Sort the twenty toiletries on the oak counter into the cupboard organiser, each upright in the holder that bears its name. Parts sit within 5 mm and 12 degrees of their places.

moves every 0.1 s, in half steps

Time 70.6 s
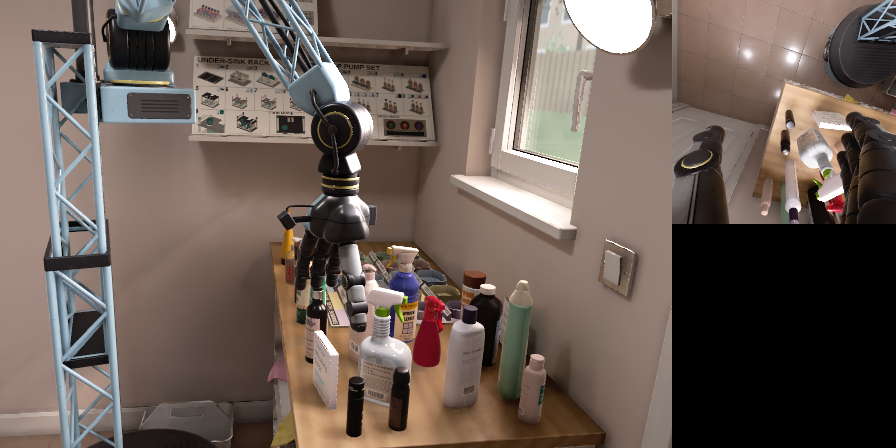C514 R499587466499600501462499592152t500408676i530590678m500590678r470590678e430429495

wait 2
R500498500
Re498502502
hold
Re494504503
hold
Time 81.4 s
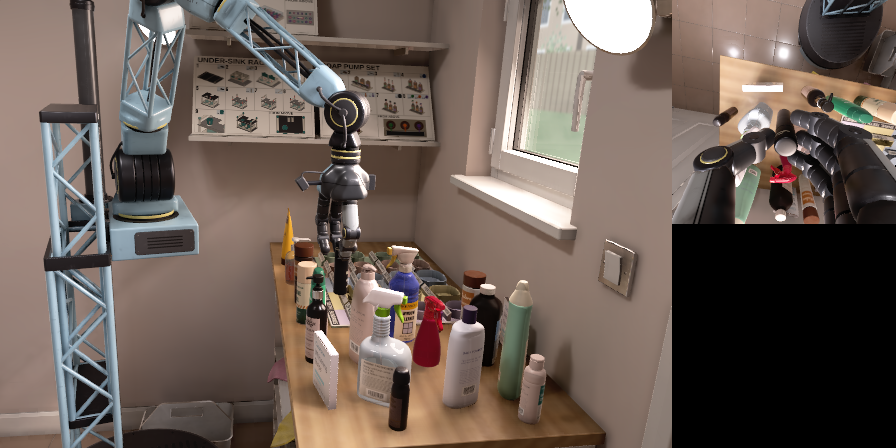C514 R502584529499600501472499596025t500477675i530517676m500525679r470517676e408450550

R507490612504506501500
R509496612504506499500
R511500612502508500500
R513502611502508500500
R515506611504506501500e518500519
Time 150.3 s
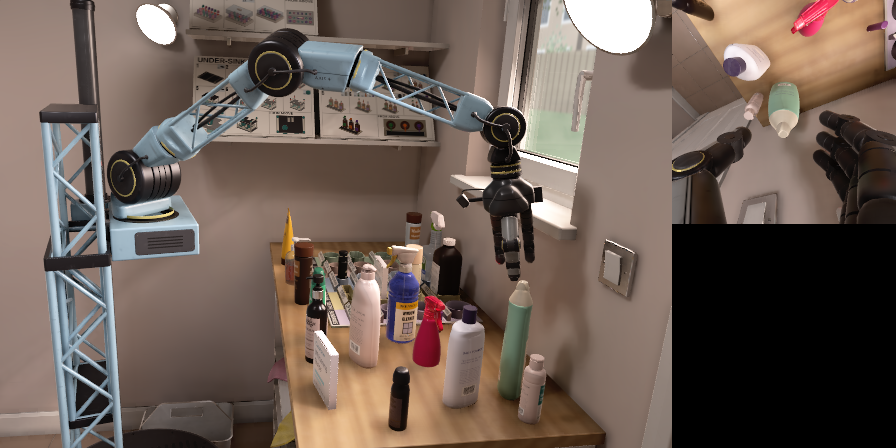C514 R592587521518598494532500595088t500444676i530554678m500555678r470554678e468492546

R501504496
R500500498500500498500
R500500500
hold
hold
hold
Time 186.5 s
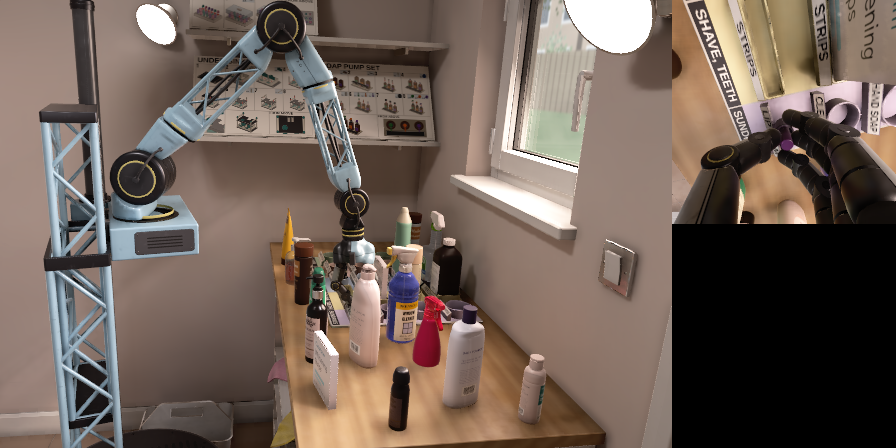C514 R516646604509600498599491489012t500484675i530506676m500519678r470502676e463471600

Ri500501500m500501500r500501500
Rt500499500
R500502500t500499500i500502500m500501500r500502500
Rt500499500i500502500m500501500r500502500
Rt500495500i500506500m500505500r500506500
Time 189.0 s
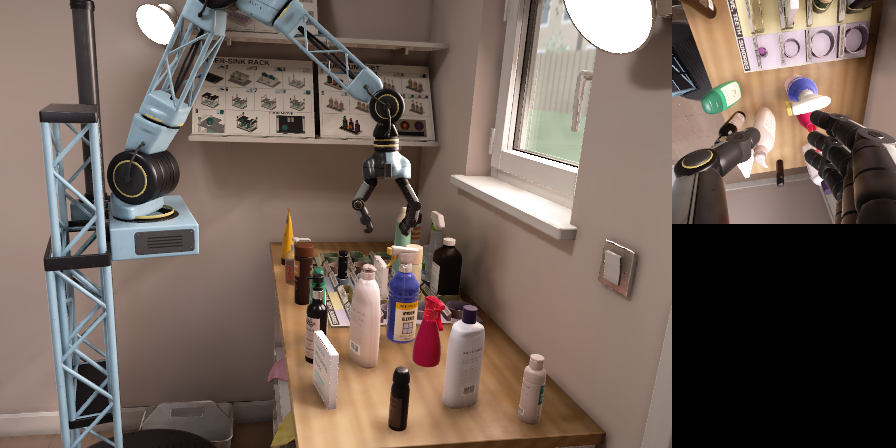C514 R532583569505600493600495498063t500456676i530542678m500542678r470542678e430449586

R579496428494494503500
R581502429492494501500e566540468
R581506429492494501500
R581508427494492501500
R581512427494492501500
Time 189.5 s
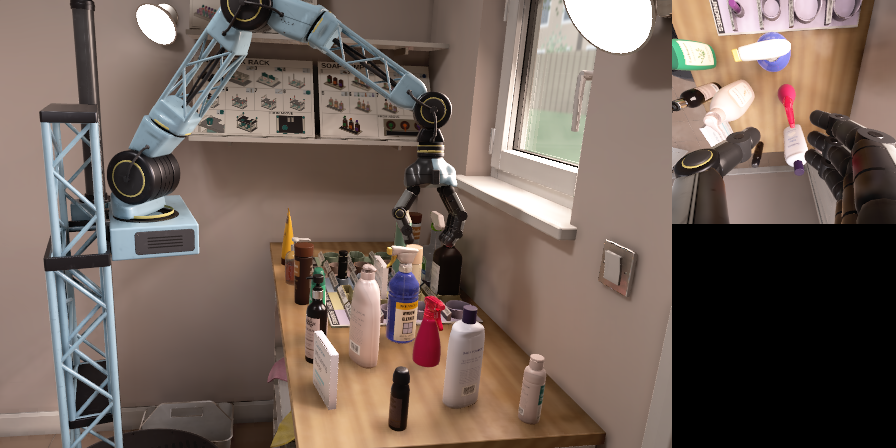C514 R554584549503599489600498505063t500456676i530542678m500542678r470542678e448461577

R579516428492494501500
R577520428492494499500
R575524426494494499500
R570528425494494499500
R568536423494494499500
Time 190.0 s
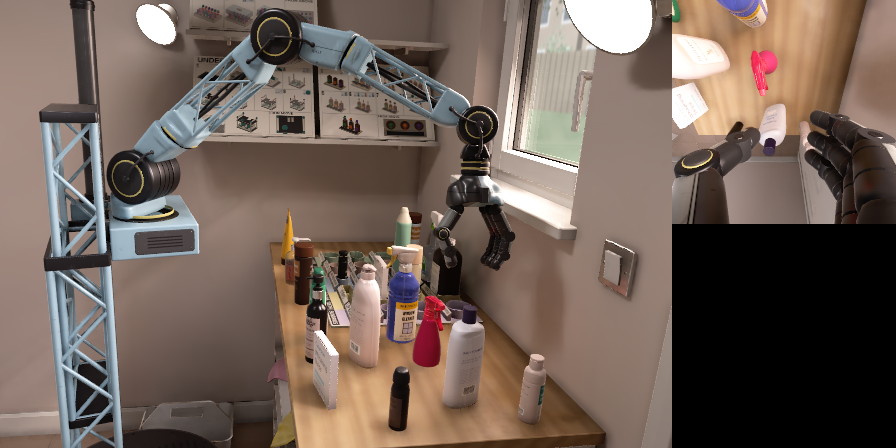C514 R574590529502599484599500511063t500456676i530542678m500542678r470542678e466478568

R566542426494494499500
R562546424494494499500
R558550423496496499500
R554554426496496499500
R553558428
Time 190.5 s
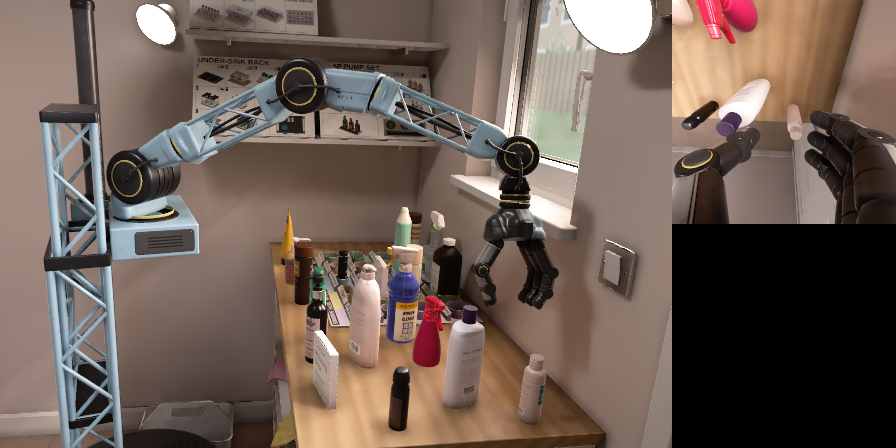C514 R590603509501598481599502515063t500456676i530542678m500542678r470542678e481503558

R546560437
R539560443
R529548458
R518536475
R506520489
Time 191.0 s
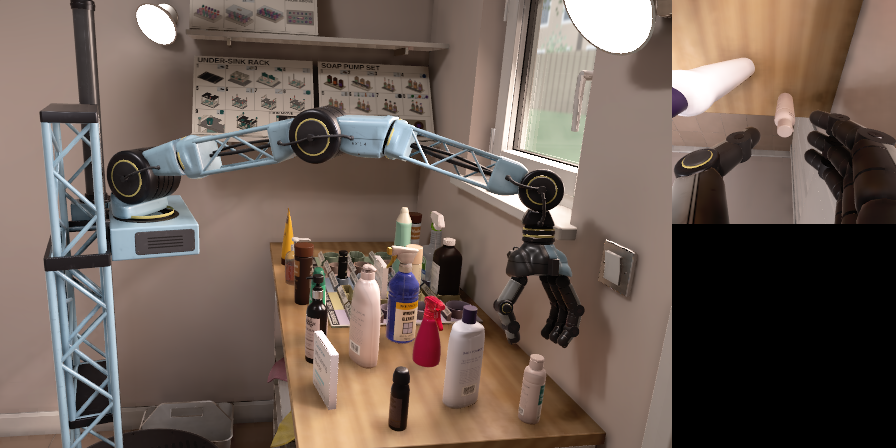C514 R598616497502598480599501515063t500456676i530542678m500542678r470542678e490528551

R501508496
hold
hold
hold
R501526496t500503500i500497500m500497500r500497500
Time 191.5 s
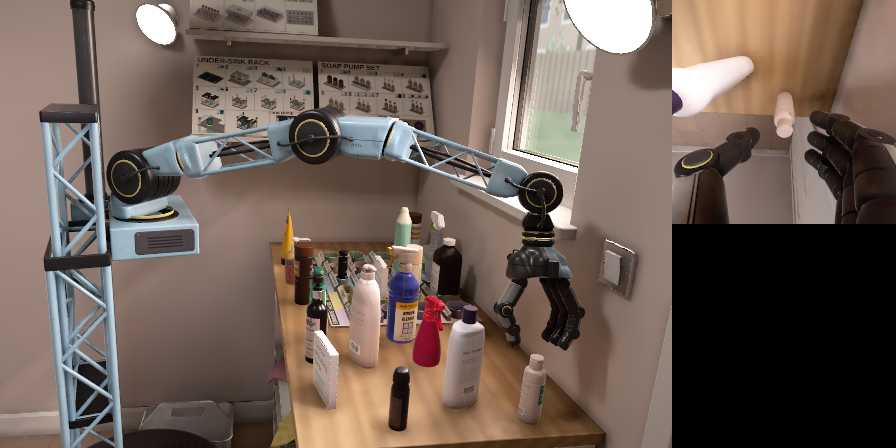C514 R598617497503598480599501515063t500456676i530542678m500542678r470542678e490529551

R502556489t500502500i500499500m500499500r500499500
R504576485t500505499i500498499m500498499r500497499
R503574483t500503500i500497500m500497500r500498500
R500560488i500498500m500499500
R501542492t500505499i500497500m500497500r500497500
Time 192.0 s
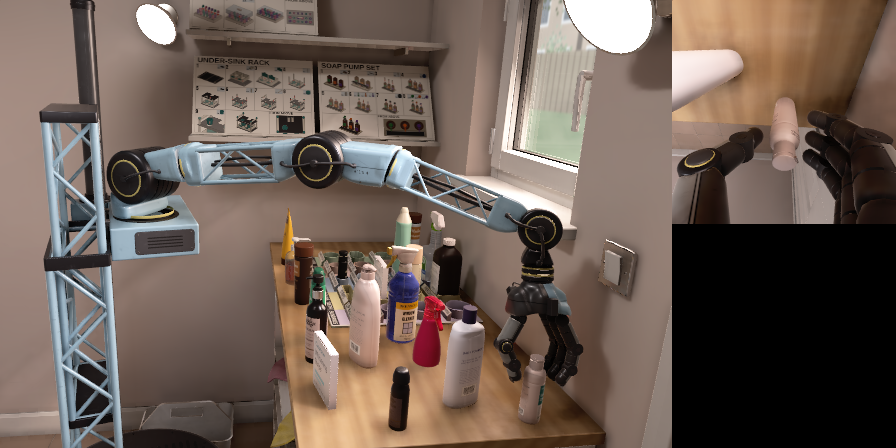C514 R599635493502598480599501515056t500460676i530538678m500539678r470539678e492541549

R501520496t500501500i500499500m500499500r500499500
Rt500499500
hold
hold
Rt500504500i500497500m500497500r500497500
Rt500508500i500493500m500493500r500493500
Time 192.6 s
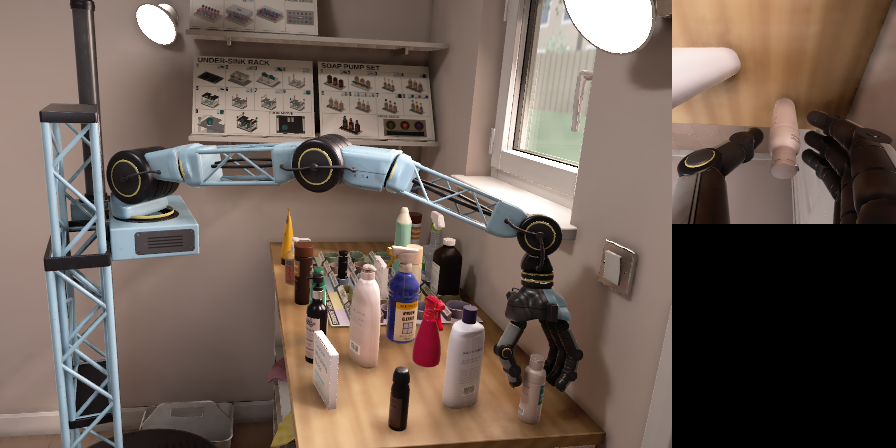C514 R599636493502598480599501515054t500461676i530537678m500538678r470537678e492543548

Rt500511500i500490500m500490500r500490500
Rt500512500i500489500m500489500r500489500
Rt500512500i500488500m500488500r500488500
Rt500501500i500498500m500499500r500498500
Rt500504498i500501499m500497498r500501499
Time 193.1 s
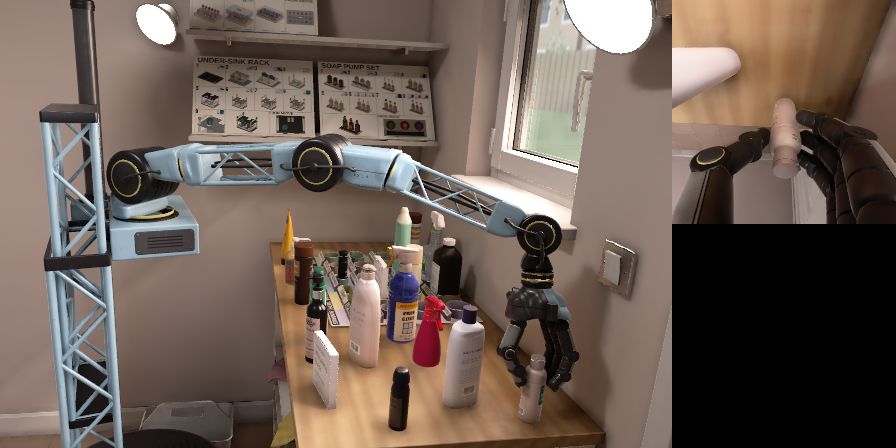C514 R599636493502598480599501515036t500471677i530523678m500530679r470523678e492543548

Rt500509496i500500499m500493497r500500499
Rt500514495i500496498m500491497r500496498
Rt500512496i500496499
R498484502t500512496i500496499m500487497r500496499
R499456504t500510497r500497500
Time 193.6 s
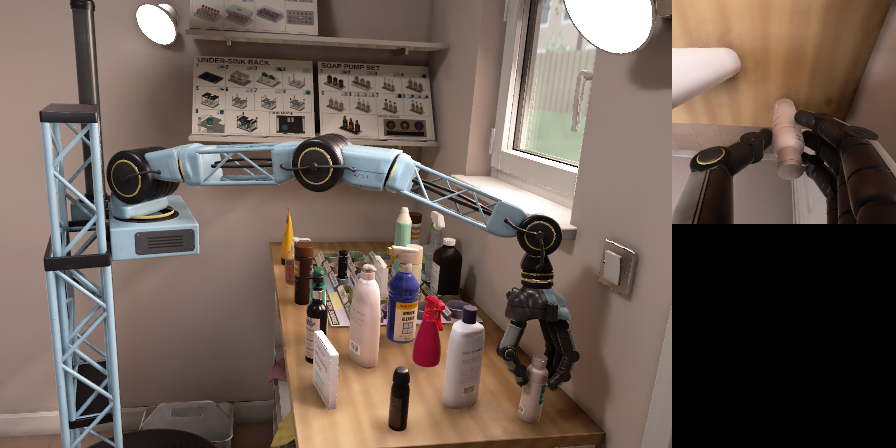C514 R599636493502598480599501515034t500475675i530521676m500532678r470521676e492542549

R496426515i500498500m500485497
R490410534i500498500m500484496
R485410553r500499500
R480420570e475394531
R476434583
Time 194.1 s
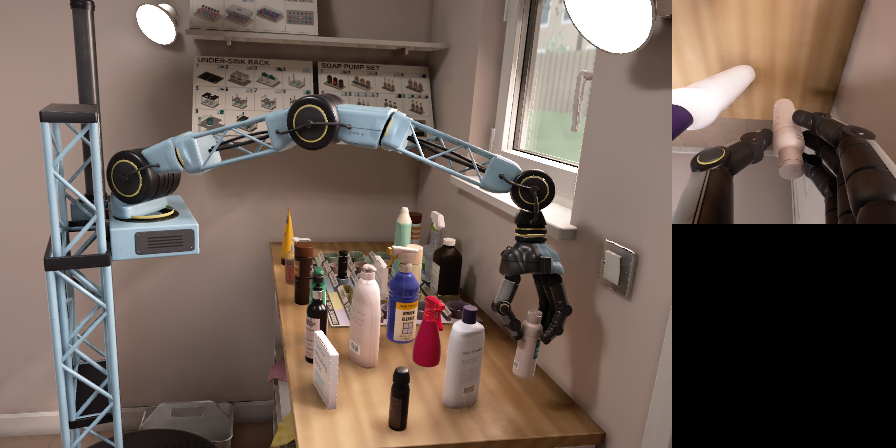C514 R596615504503598479599500515034t500475674i530519676m500532679r470519676e487519554

R474444594
R472454598
R473462600502500500500
R473466600
R473468602
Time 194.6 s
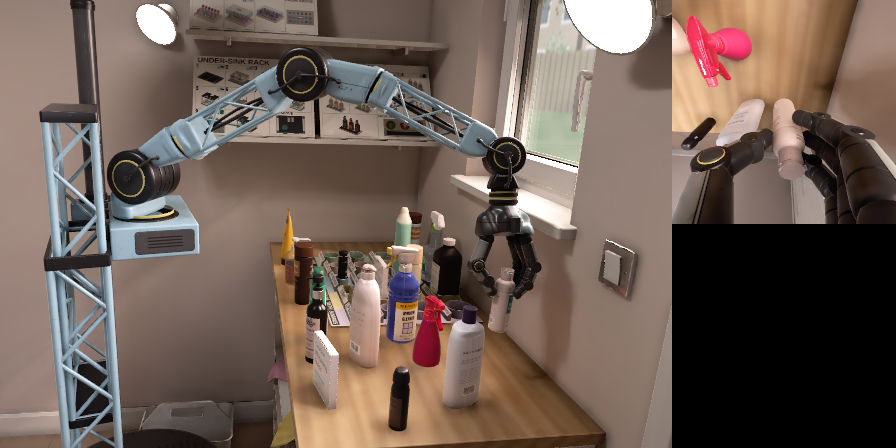C514 R588603530504598480599499515034t500475674i530519676m500532679r470519676e480495568

R473472604500500500500t500510498m500483496r500499500
R473476602
R471478602
R471480604502500500500t500511497i500499500m500482496r500499500
R467482605
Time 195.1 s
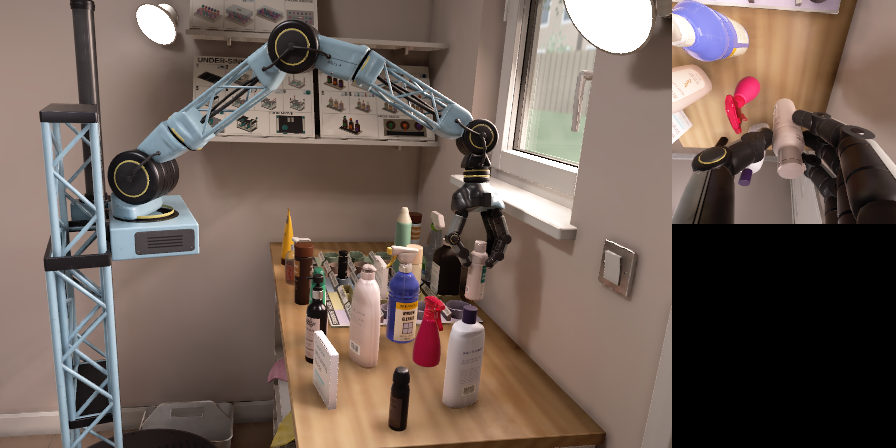C514 R581597558505598480599498515034t500475675i530519676m500532679r470518676e472482583

R463486604
R458492601
R454500597500500500500e468466538
R447506592i500499500m500481495r500499500
R440516587502500500500
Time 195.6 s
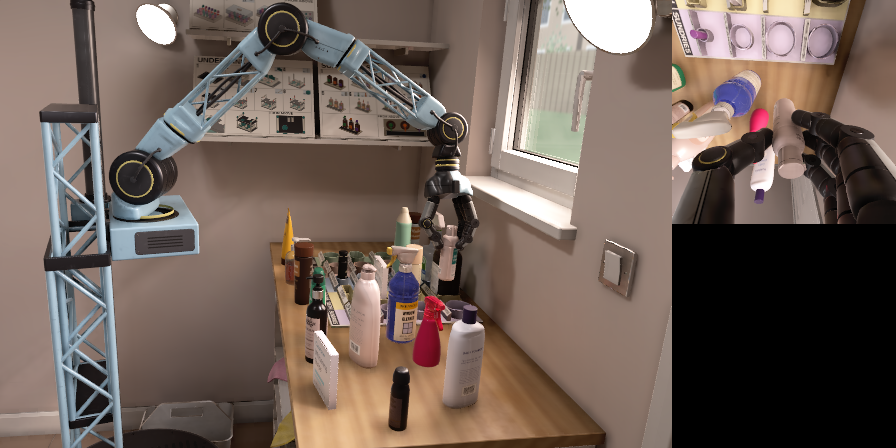C514 R569596584506598479599498515034t500475675i530518676m500532679r470517676e464472595

R432528579
R426540566
R422550556
R423558550
R428568543
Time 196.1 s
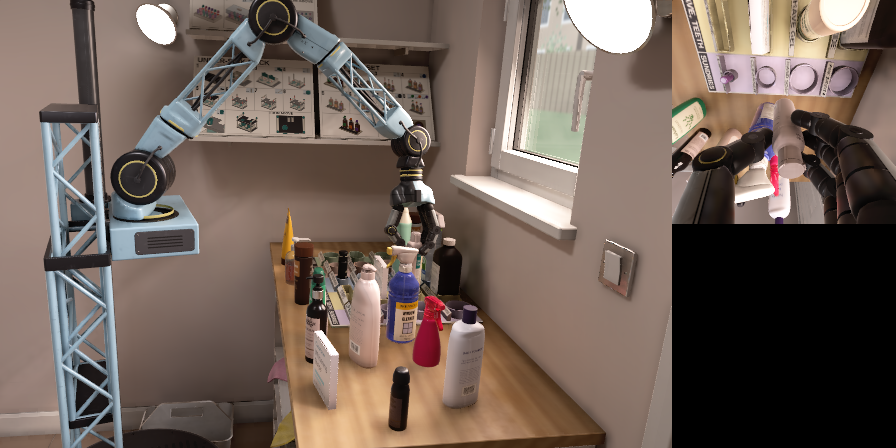C514 R549607602506598480599497515034t500475676i530517676m500532679r470516676e457466604

R439574535
R458568526
R478552514
R490532504
R498514500
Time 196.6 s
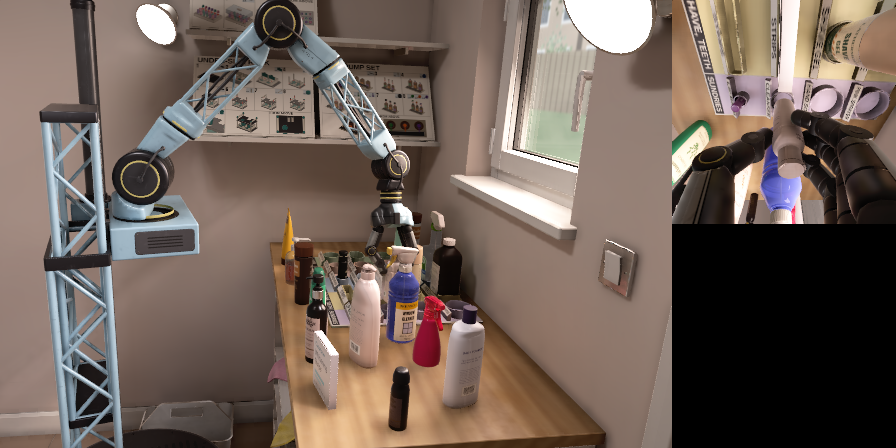C514 R539623607505598480599498515034t500475676i530517676m500532679r470516676e459469609

hold
R500500500
hold
hold
R500498500
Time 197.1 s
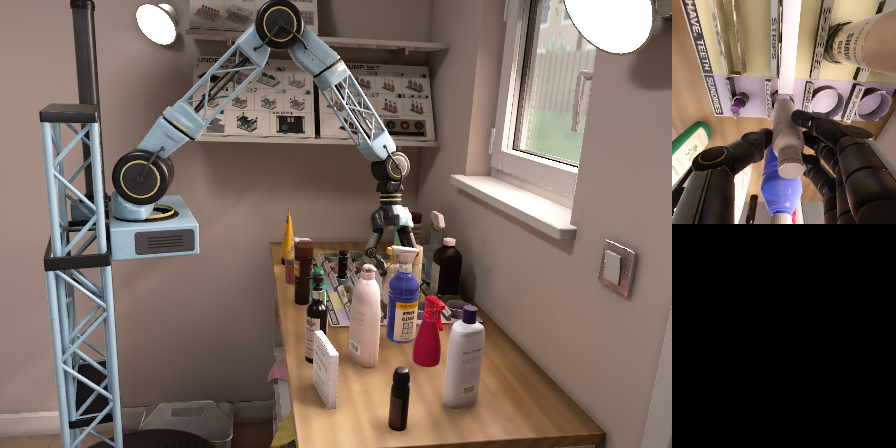C514 R539624607505598480599498515034t500475676i530517676m500532679r470516676e460469609

R498502498500500498500
R491510497501500496500
R489516498501500496500
R495520497
R500524498
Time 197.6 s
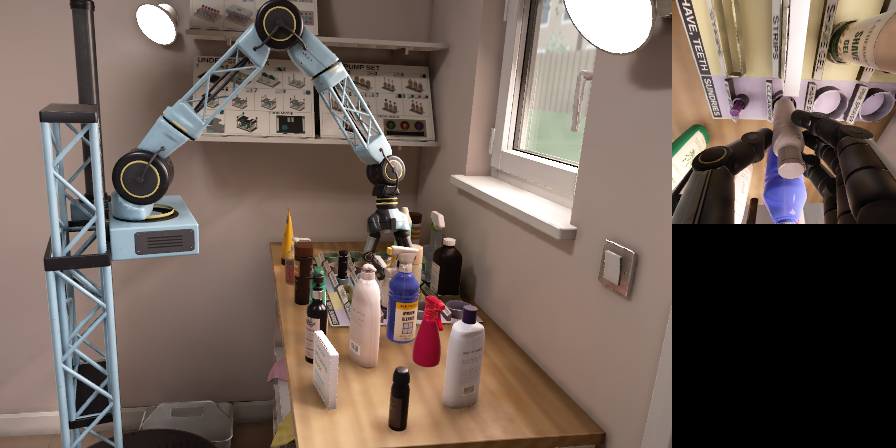C514 R538627607508598480599495515034t500475676i530517676m500532679r470516676e460469610

R500528500m500480494
R500526500
R500522500
R500516500
R498510500
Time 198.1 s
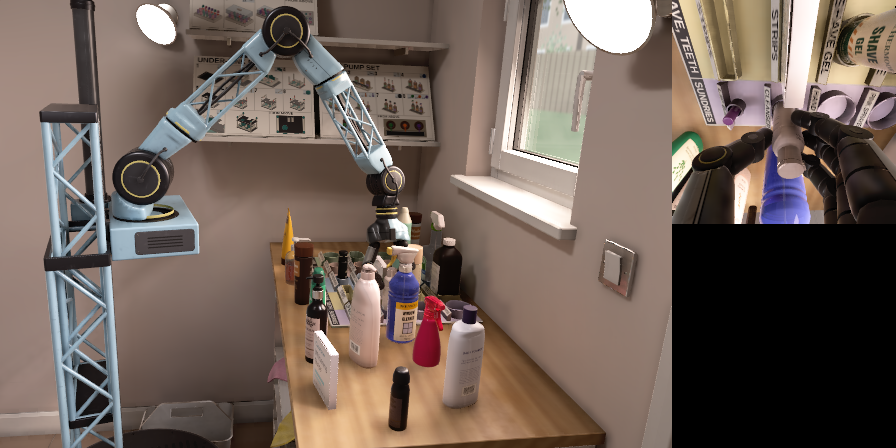C514 R538634607508598480599495515034t500475676i530517676m500532679r470516676e464473611

hold
R500500500
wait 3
Rt500505499m500490498
Rt500500499m500499500
Rt500499500i500501500m500501500r500501500
hold
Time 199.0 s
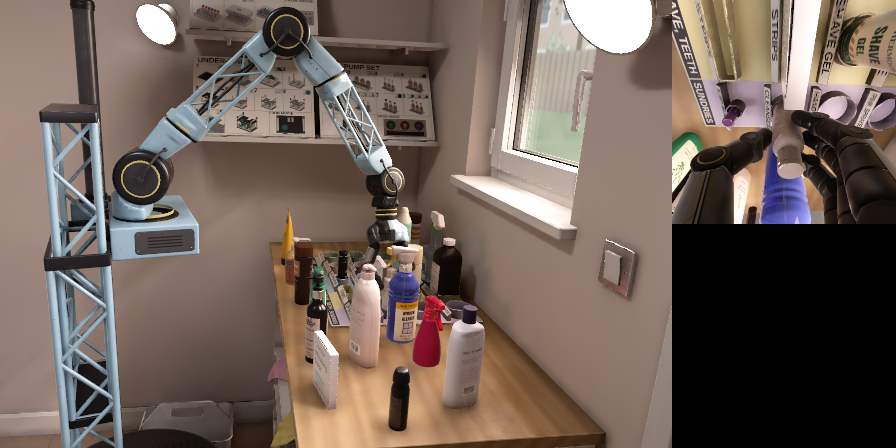C514 R538634607508598480599495515038t500473676i530518676m500534679r470517676e464473611

Rt500499500i500502500m500501500r500502500
Rt500499500i500502500r500502500
Rt500495500i500506500m500504499r500506500
Rt500490500i500513501m500507499r500513501
Rt500488500i500516502m500509499r500517502
Rt500488500i500516502m500509500r500517502
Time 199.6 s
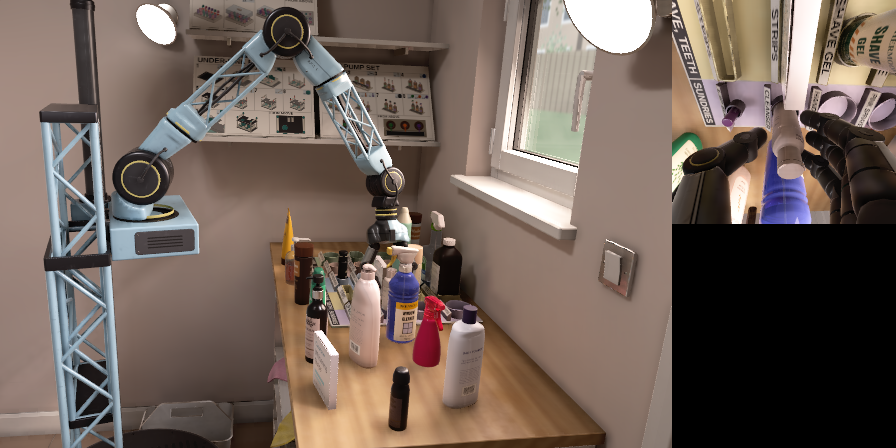C514 R538634607508598480599495515055t500463676i530532677m500541679r470531678e464473611

Rt500491500i500513501m500507500r500513501
Rt500494500m500503499
Rr500504500
Rm500498500
Rm500498500
R500498500m500497500
R498486502
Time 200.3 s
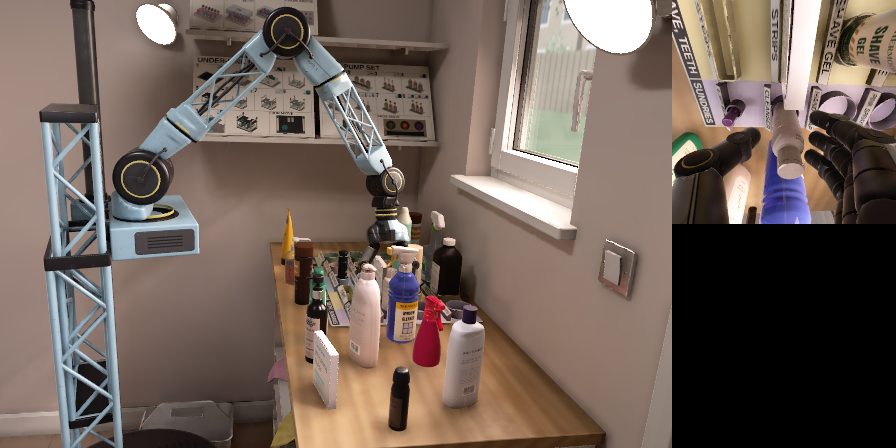C514 R538634607508598480599495515064t500456676i530542678m500544678r470541678e464473611

R499468506
R498448511
R498434514e463466486
R491420506
R478412490
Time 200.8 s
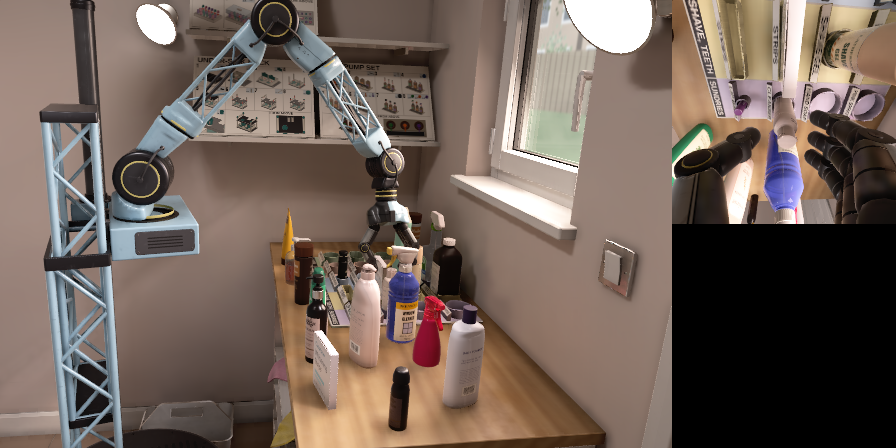C514 R537619609508598480599495515063t500456676i530542678m500543678r470541678e455465609

R463412472
R450420458
R446428444502500502500
R443434439502498502500
R441442431505496503500
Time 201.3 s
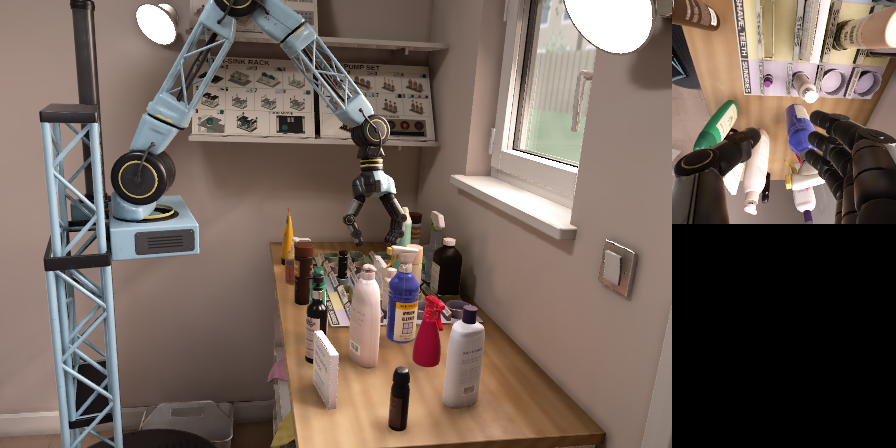C514 R524598597509598482598494516063t500456676i530542678m500543678r470542678e434451601

R442450425505496505500
R445460416505496505500
R446470412505496505500
R450478409505494505500
R453488405507494505500
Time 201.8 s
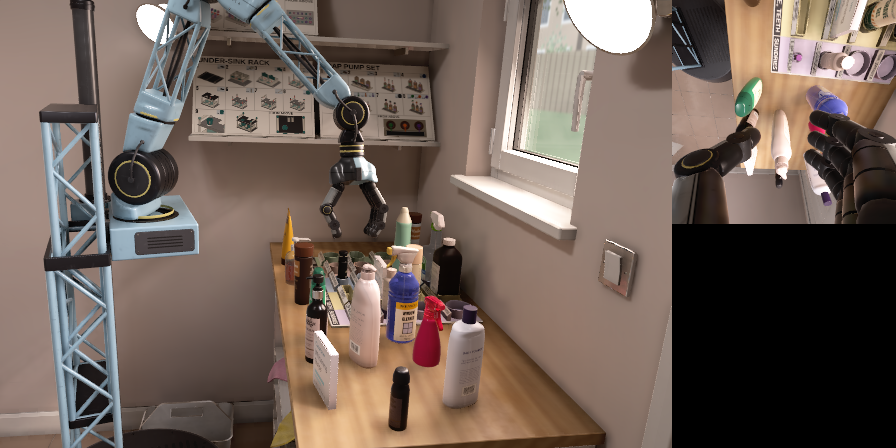C514 R509588575506599488598496521063t500456676i530542678m500543678r470542678e417444591

R459496402507494505500
R460506399505494505500
R464512399505494505500
R468518398507494505500
R473526399507494503500
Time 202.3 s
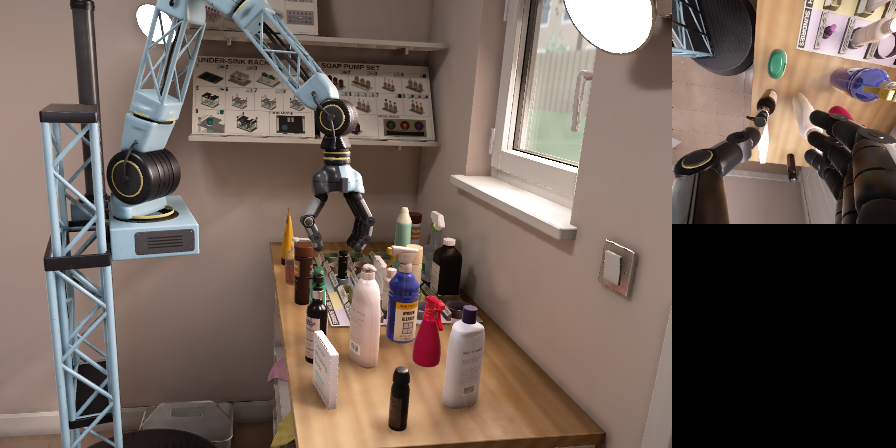C514 R499590549503600495596498527063t500456676i530542678m500543678r470542678e415444582

R477536402505494503500
R482544406503496504500
R490554408503496504500
R495562412505496503500
R500570419503496504500
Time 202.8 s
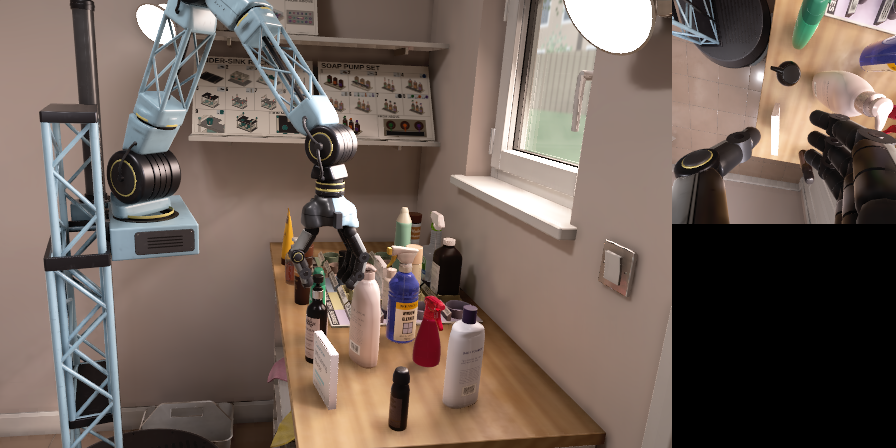C514 R495603523500600500595500531063t500456676i530542678m500543678r470542678e426451567

R504574428500498502500e549544431
R506578438e545546433
R502570453500500498500e538540449
R502552475
R501528492
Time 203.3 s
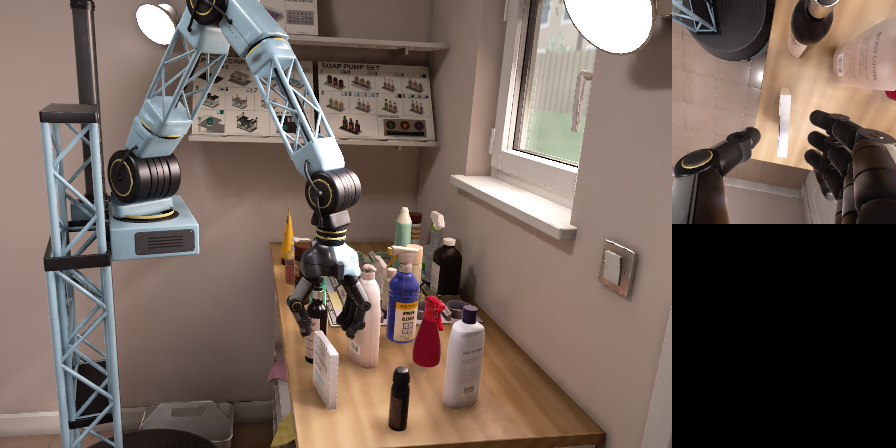C514 R496621509499600502595501533063t500456676i530542678m500543678r470542678e437462551

R500512498
R500504500
hold
hold
hold
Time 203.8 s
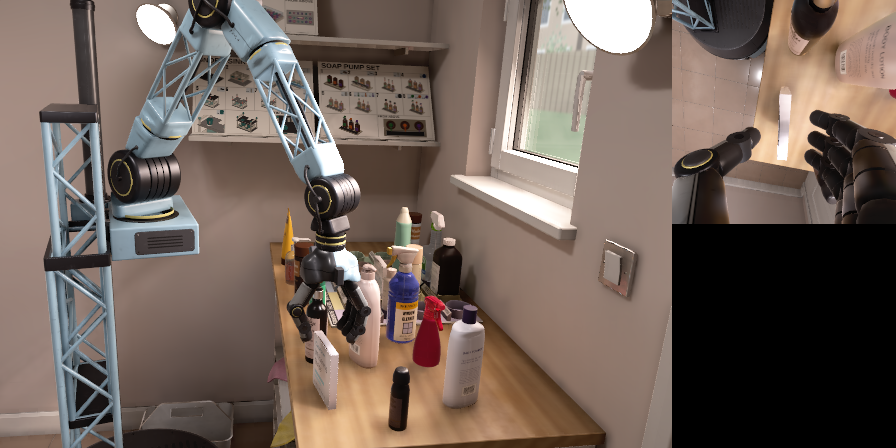C514 R496623508499600501595500533063t500456676i530542678m500543678r470542678e438463551

R500530500t500502500i500498500m500498500r500498500
R500560500t500505500i500495500m500495500r500495500
R500564500t500509500i500492500m500492500r500491500
R500548500t500511500i500489500m500490500r500489500
R498526502t500512500i500488500m500488500r500489500
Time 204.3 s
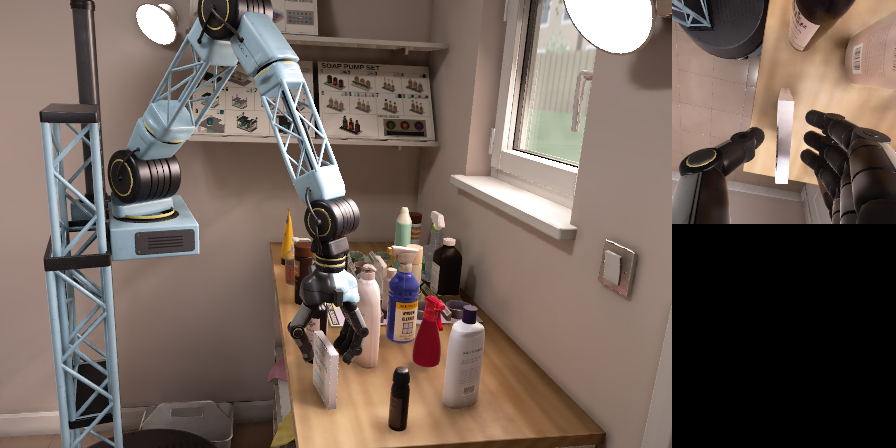C514 R496635508499600501595500532049t500463676i530535678m500536678r470534678e444469546

Rt500505500i500495500m500495500r500495500
Rt500505500i500495500m500495500r500496500
Rt500502500i500499500m500499500r500499500
Rr500498500
Rt500504500i500496500m500496500r500496500
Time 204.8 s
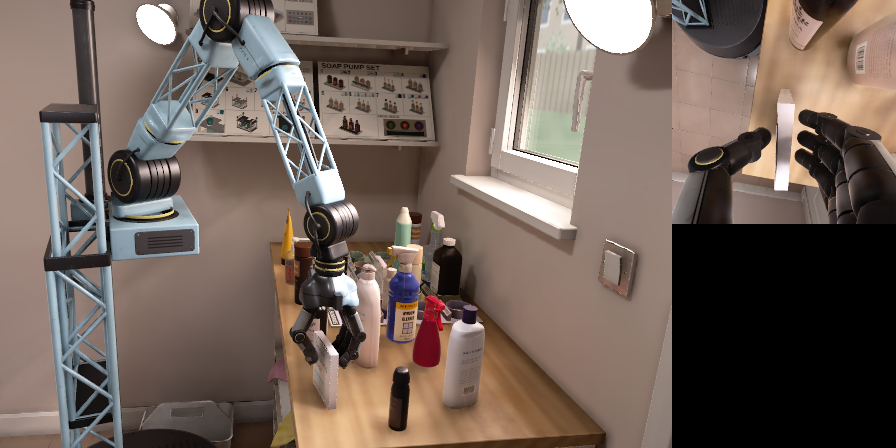C514 R496636509499600501595500532034t500471676i530527678m500528678r470527678e445470546

Rt500505500i500495500m500495500r500495500
Rt500505500i500495500r500495500
Rt500505500i500495500m500495500r500495500
Rt500505500i500495500m500495500r500495500
Rt500505500i500495500m500495500r500495500
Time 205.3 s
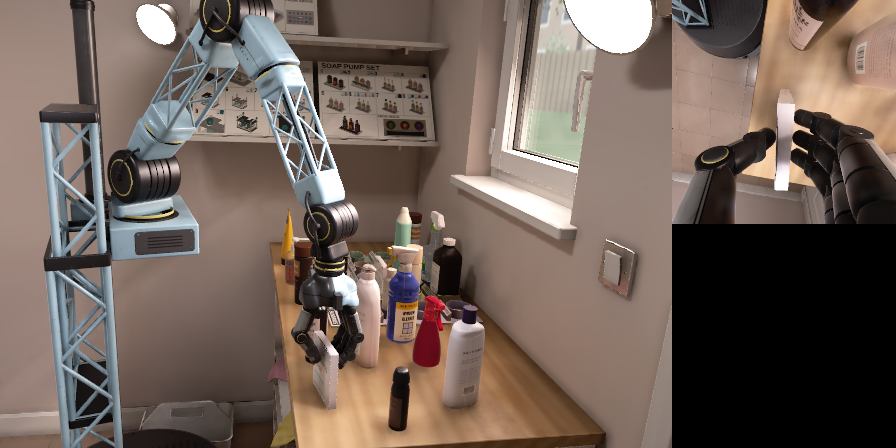C514 R496636509499600501595500532020t500478676i530520678m500521678r470519678e445470546

Rt500505500i500495500m500495500r500495500
Rt500505500i500495500m500495500r500495500
Rt500500499i500495500m500495500r500499500
Rt500499500i500500499m500495500
Rt500504499i500498499m500499500r500497499
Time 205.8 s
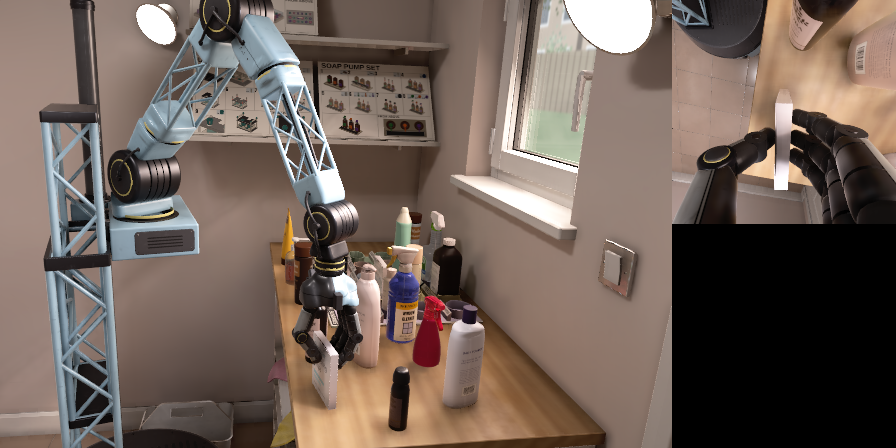C514 R496636509500600501595500532014t500478676i530516678m500515678r470517678e445470546

Rt500509497i500498499m500499499r500495498
Rt500513496i500495498m500498498r500494498
R500496500i500494498m500496498
R500470500t500510496
R500440502
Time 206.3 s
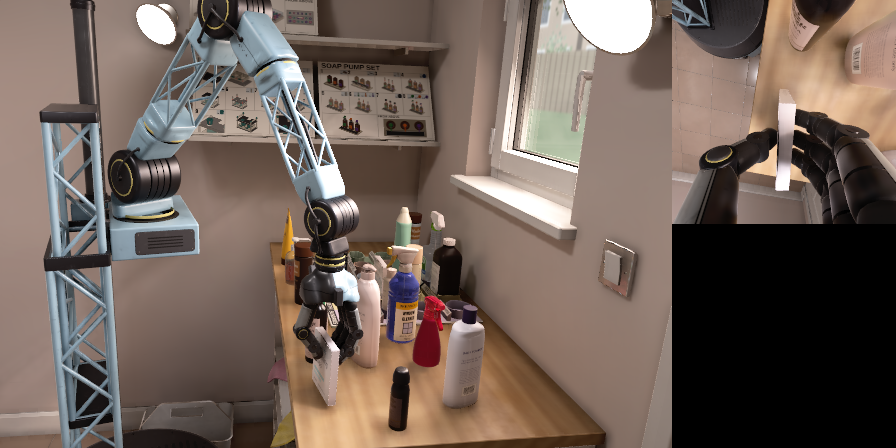C514 R496632508499600501595500532012t500481676i530516678m500516678r470516678e444468547

R504414510r500494498
R507400519
R513396528
R516398536
R521402541
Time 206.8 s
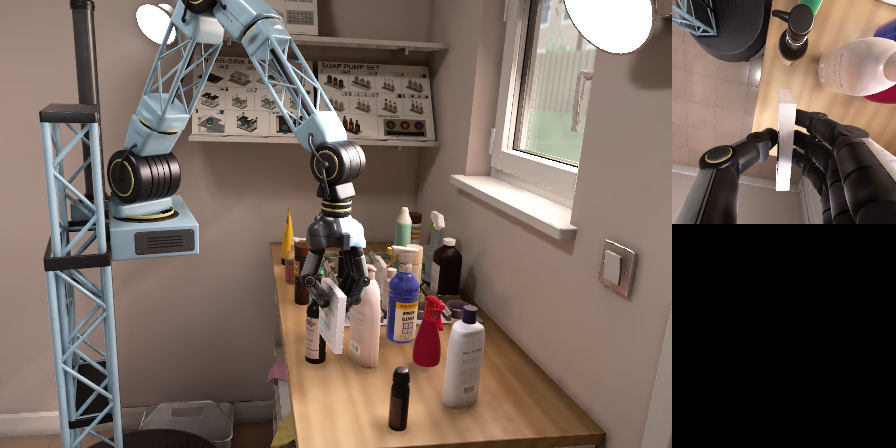C514 R499605515500600500595500533012t500481676i530516678m500516678r470516678e431456559

R524404545500502502500
R525408552500504502500
R526410556500504500500
R525416563502504500500
R522422571502504500500
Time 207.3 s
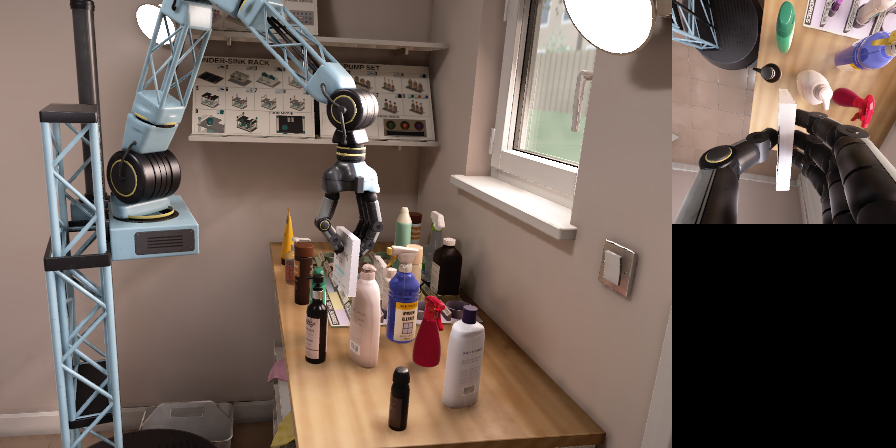C514 R505581530500600500596500529012t500481676i530516678m500516678r470516678e421447573

R516432582502504500500
R510444592500506500500
R501462597500506500500
R493480603502506500500
R488498606502504500500
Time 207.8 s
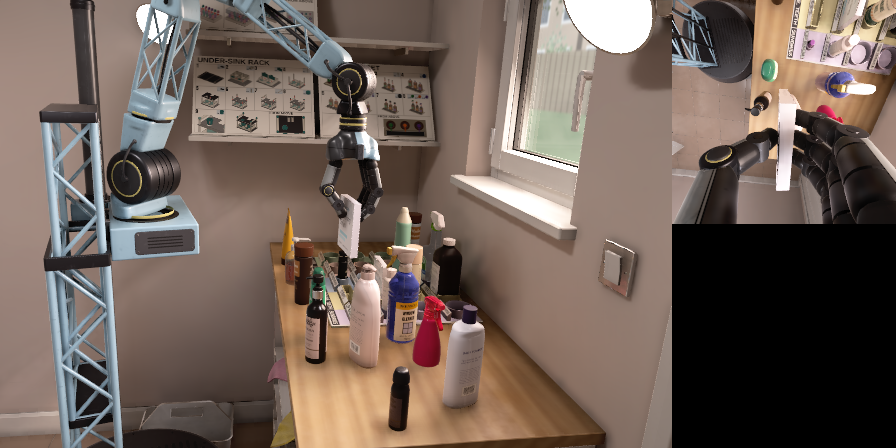C514 R506570556501600500597499524012t500481676i530516678m500516678r470516678e411442584

R482514607502504500500
R485526604502506500500
R489534601502506500500
R497542600502504500500
R501546597502504500500
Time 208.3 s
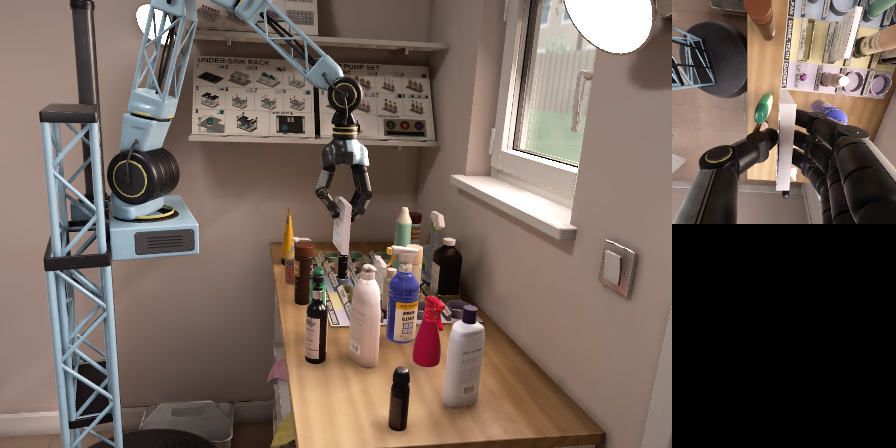C514 R503579584501600500598499520012t500481676i530516678m500516678r470516678e408441590

R504550597500504500500
R510554594500504498500
R514560591502504498500
R515562587502504500500
R519564584
